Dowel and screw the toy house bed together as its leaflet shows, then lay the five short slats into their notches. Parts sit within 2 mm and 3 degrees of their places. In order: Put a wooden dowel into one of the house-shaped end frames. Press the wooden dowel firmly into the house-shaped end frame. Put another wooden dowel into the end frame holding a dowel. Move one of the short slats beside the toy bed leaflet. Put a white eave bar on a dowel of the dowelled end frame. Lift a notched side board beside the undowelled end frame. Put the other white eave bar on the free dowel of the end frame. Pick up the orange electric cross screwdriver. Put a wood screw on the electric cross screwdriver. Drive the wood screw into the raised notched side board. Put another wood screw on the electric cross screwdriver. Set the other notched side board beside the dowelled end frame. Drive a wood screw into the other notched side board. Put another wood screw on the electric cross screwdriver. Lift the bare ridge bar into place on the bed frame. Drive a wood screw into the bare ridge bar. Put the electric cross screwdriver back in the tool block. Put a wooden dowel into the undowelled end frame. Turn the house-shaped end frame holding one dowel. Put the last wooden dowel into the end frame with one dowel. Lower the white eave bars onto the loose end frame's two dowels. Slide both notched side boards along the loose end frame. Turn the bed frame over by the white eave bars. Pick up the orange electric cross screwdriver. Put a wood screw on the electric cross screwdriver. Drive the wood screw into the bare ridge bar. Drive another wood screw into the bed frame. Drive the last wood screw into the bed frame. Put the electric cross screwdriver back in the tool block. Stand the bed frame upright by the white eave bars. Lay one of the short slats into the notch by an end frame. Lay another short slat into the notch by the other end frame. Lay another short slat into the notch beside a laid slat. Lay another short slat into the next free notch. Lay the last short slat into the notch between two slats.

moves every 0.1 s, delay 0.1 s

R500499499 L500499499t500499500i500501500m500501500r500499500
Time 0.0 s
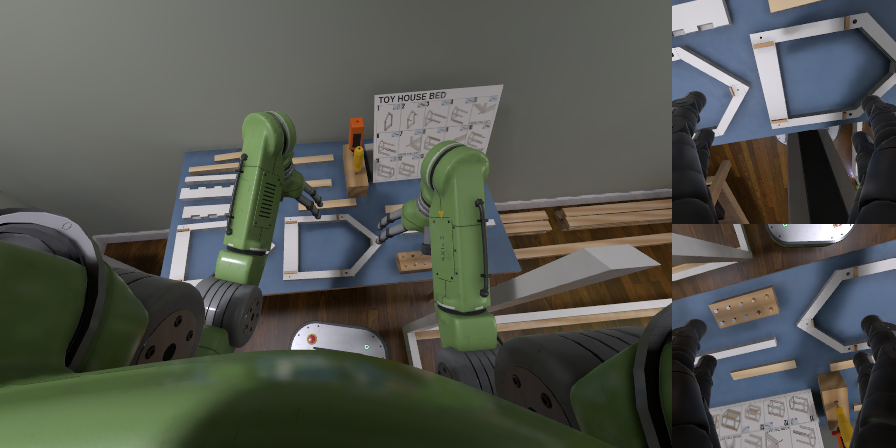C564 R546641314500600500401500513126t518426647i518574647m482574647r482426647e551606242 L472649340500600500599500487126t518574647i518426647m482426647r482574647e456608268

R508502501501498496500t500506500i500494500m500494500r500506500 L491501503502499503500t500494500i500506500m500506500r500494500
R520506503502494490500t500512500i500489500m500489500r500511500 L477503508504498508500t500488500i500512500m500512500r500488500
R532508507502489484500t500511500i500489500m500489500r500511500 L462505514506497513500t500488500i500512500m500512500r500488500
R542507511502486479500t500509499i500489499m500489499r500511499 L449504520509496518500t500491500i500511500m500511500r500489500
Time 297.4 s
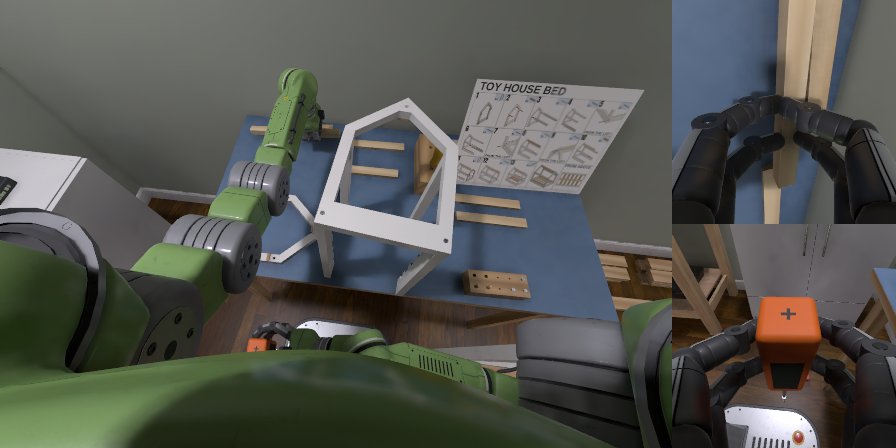C564 R460661254411545504503497600034t519478644i518528647m482527646r482476643e589628231 L483659421514594532506467594000t518501638i518493642m482494641r482517647e462598325

L502462497492503485500
L501485498497501494500
L500497498
Lt500483487i500538467m500538469r500450458
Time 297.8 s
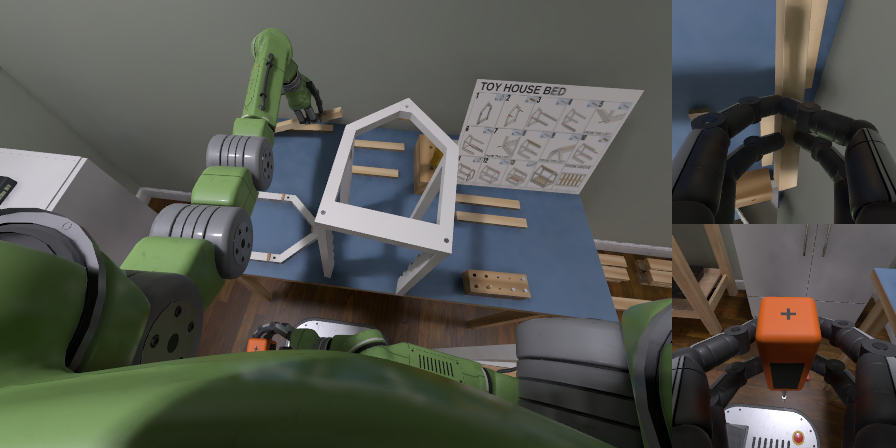C564 R460661254411545504503497600034t519478644i518528647m482527646r482476643e590628231 L485647420531592523504474597000t518501638i518493642m482494641r482517647e459592329

Lt500488492i500532475m500533477r500455467
Lt500494496i500525483m500526484r500461475
Lt500500499i500517489m500519490r500469482
Lt500505502i500507496m500511496r500477489
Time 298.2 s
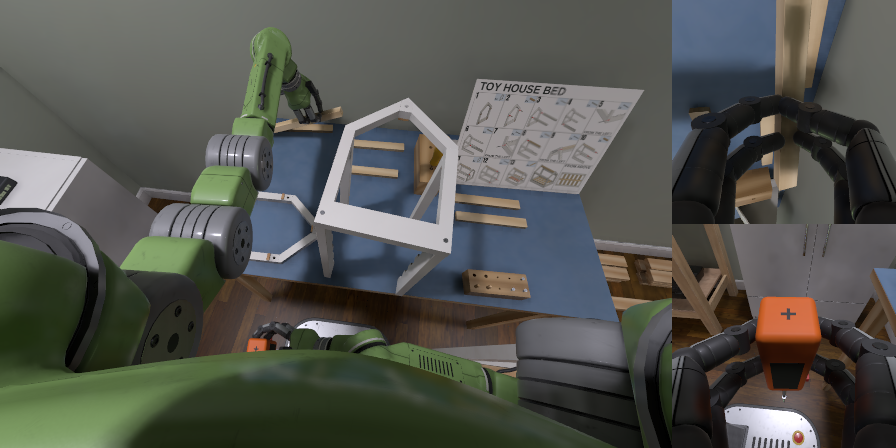C564 R460661254411545504503497600034t519478644i518528647m482527646r482476643e590628231 L485647420531592523504475597000t519502638i518494642m482494641r482517647e459592329

Lt500511504i500497501m500503500r500487494
Lt500516506i500487505m500494503r500498499
Lt500511505i500489505m500492504r500505503
Lt500488495i500515492m500516491r500482491
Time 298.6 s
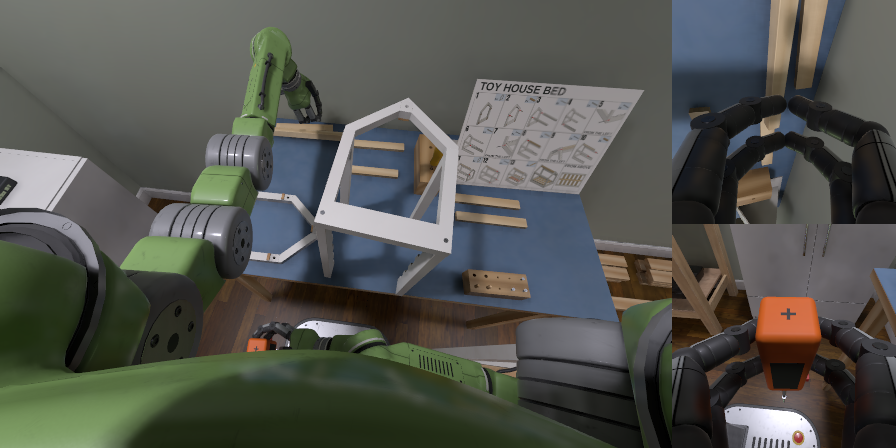C564 R460661254411545504503497600034t519478644i518528647m482527646r482476643e590628231 L485647420531592523504474597006t519514642i518492643m482494643r482508643e459591329

Lt500502502i500500502m500499502r500500502
Lt500498502i500499502m500497503
Lt500501501i500504499m500509497r500491497
Lt500479488i500531479m500533478r500467478
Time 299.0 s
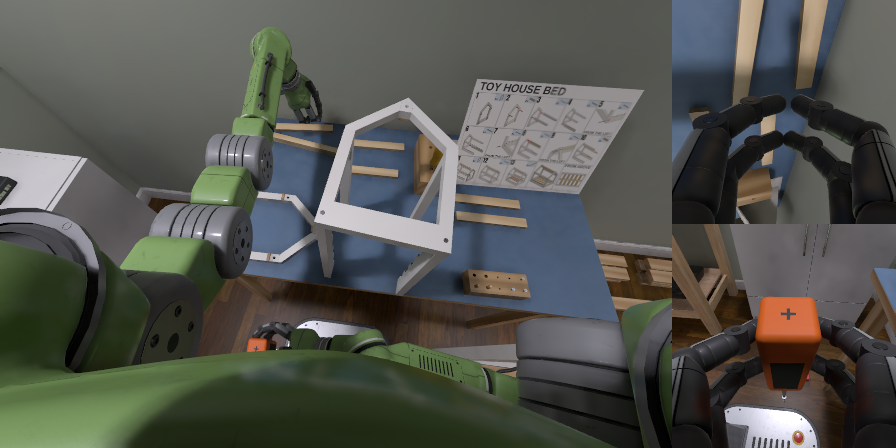C564 R460661254411545504503497600034t519478644i518528647m482527646r482476643e590628231 L485647420531592523504474597008t519515644i518491645m482492645r482508645e459591329

Lt500501501i500498501m500497501r500503501
Lt500505504m500494503r500506503
Lt500506504i500489506m500493503r500507503
Lt500501502
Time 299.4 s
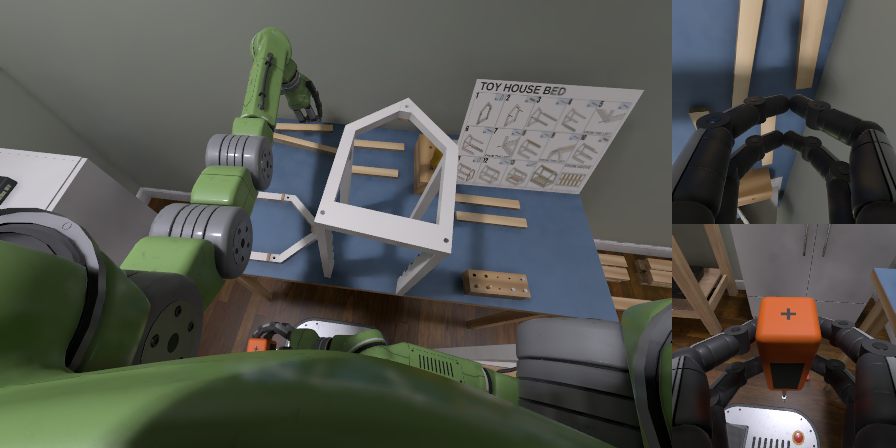C564 R460661254411545504503497600034t519478644i518528647m482527646r482476643e590628231 L485647420531592523504474597003t519513644i518494644m482492645r482508645e459591329

L500500497t500503501i500492501m500492501r500507501
Ri499444464m499446465r499551461 L498506490500502504500t500508500i500488500m500488500r500512500
L495512483500505508500t500510500i500487500m500488500r500513500
L494515478500508512500i500491500r500509500
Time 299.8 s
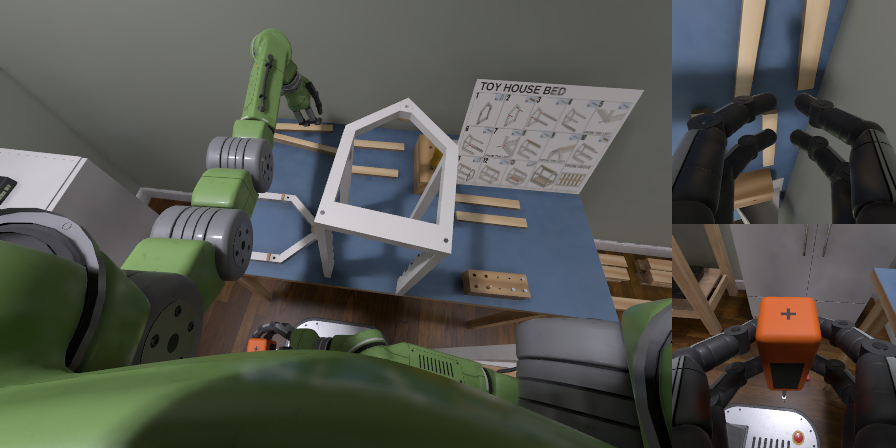C564 R460661254411545504503497600034t519478644i518528647m482527646r482477643e590628231 L484649418528593522507475596022t519520646i518482647m482482647r482518647e460596326

L495517478500510515500i500496500
L498517485500511516500
L500517493500509515500
L501518499500505509500
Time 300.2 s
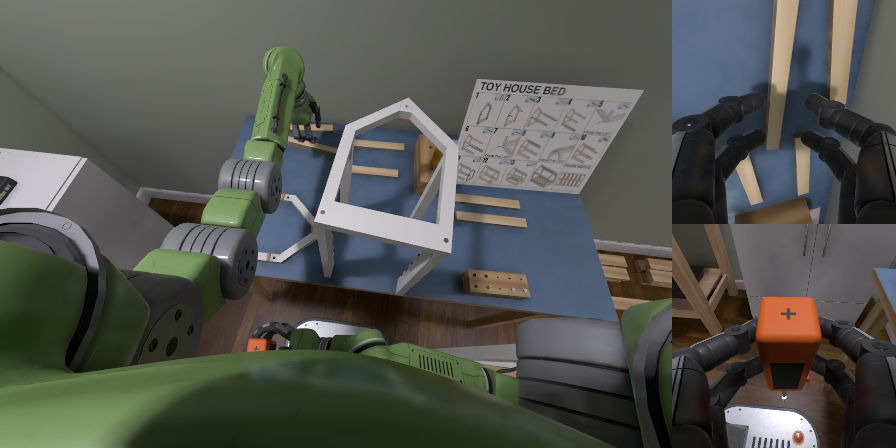C564 R460661254411545504503497600034t519478644i518528647m482527646r482477643e590628231 L482656411511597520527478594033t519525646i518475647m482476647r482524647e464601322

Rt500535481i499444464m499446466r499550462 L501519502500502503500
Ri499444464m499446466r499550462 L500512501
Ri499444464m499446466r499550462 L500503500
Ri499444464m499446466r499551462
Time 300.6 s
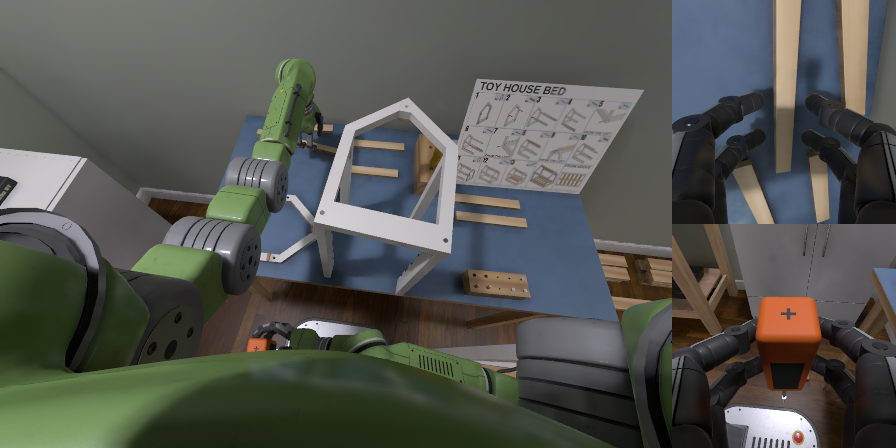C564 R460661254411545504503497600034t519478644i518528647m482527646r482476643e590628231 L482663411506598519531480593033t519525646i518475647m482476647r482524647e465601323

Ri499444464m499446466r499551462
Ri499444464m499446465r499551461
Ri499444464m499446465r499550461
Ri499444464m499446465r499550461
Ri499444464m499446466r499550462 L500499500
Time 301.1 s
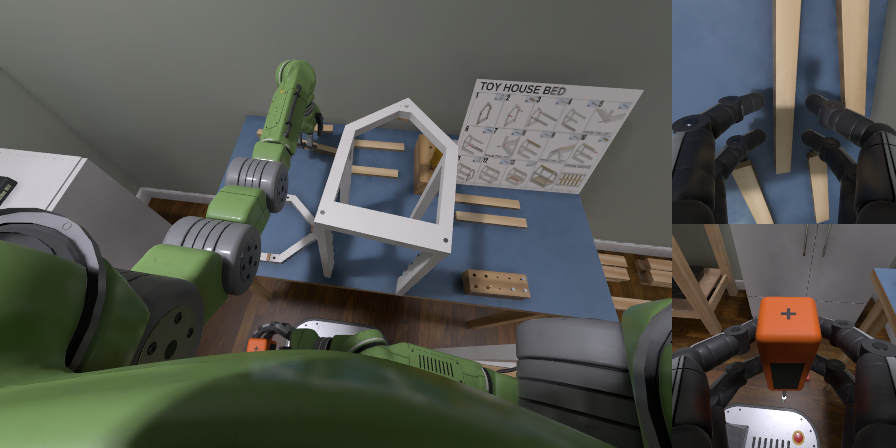C564 R460661254411545504503497600034t519478644i518528647m482527646r482477643e590628231 L482663411506598520531479593033t519525646i518475647m482476647r482524647e465601323

Ri499444464m499446466r499550462
Ri499444464m499446466r499550462
Ri499444464m499446466r499550462
Ri499444464m499446466r499550462 L499498499
Ri499444464m499446466r499550462 L500503500
Ri499444464m499446466r499550462 L500512501
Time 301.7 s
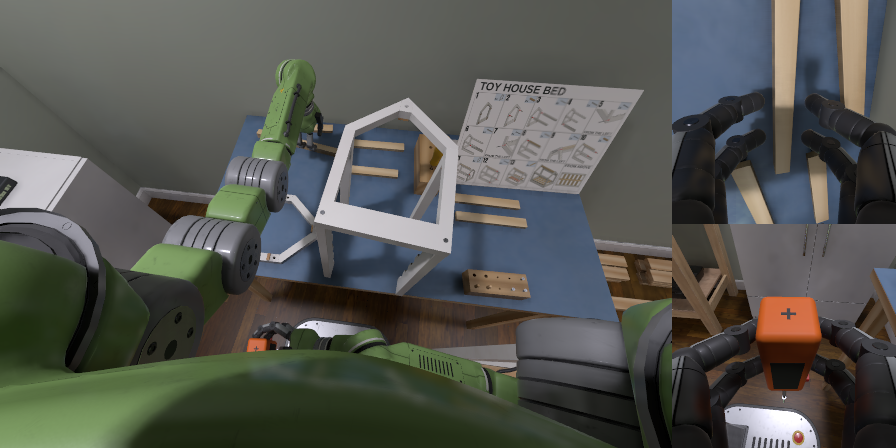C564 R460661254411545504503497600034t519478644i518528647m482527646r482477643e590628231 L482664412506598519530479593033t519525646i518475647m482476647r482524647e465600323

Ri499444464m499446466r499550462 L501517502
Ri499444464m499446466r499550462 L501518502
Ri499444464m499446466r499550462 L501515502501500500500
Ri499444464m499446466r499550462 L501513501
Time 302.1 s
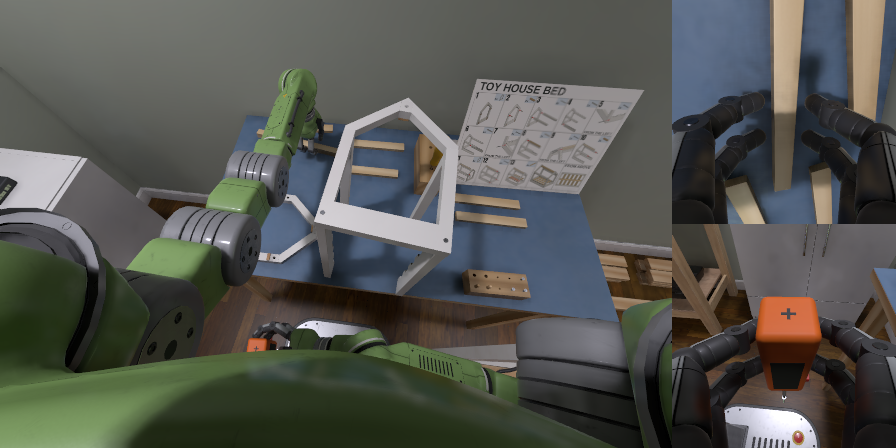C564 R460661254411545504503497600034t519478644i518528647m482527646r482477643e590628231 L482671413506598519530480593033t519525646i518475647m482476647r482524647e466598325

Ri499444464m499446466r499550462 L501508501
Ri499444464m499446466r499550462
Ri499444464m499446466r499550462
Ri499444464m499446466r499550462 L500500498
